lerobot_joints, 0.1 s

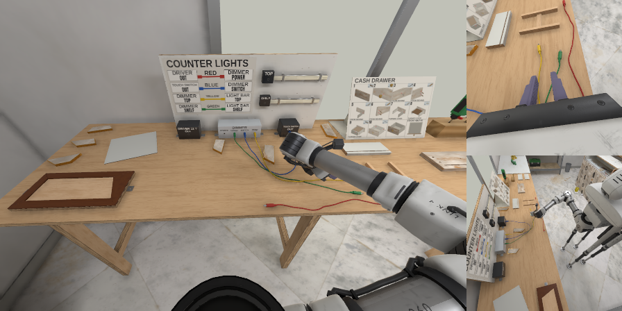R joints 88 103 -94 118 -127 101 113, 636 -377 80, 8 -77 -63, -99 -10 -1, 26. Torso joints 532. Base. Head -4 41. Camera 254 -6 512, 75 -5 -66, -7 -100 0
{"j1.pos": 87.5, "j2.pos": 103.5, "j3.pos": -93.8, "j4.pos": 118.2, "j5.pos": -126.7, "j6.pos": 101.4, "j7.pos": 112.9, "grip.pos": 24, "t1.pos": 532.1, "forward.pos": 0.0, "left.pos": 0.0, "turn_left.pos": 0.0, "pan.pos": -4.0, "tilt.pos": 41.0}

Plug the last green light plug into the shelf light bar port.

{"j1.pos": 89.3, "j2.pos": 105.3, "j3.pos": -96.8, "j4.pos": 115.9, "j5.pos": -124.6, "j6.pos": 101.2, "j7.pos": 116.9, "grip.pos": 24, "t1.pos": 531.1, "forward.pos": 0.0, "left.pos": 0.0, "turn_left.pos": 0.0, "pan.pos": -4.0, "tilt.pos": 41.0}
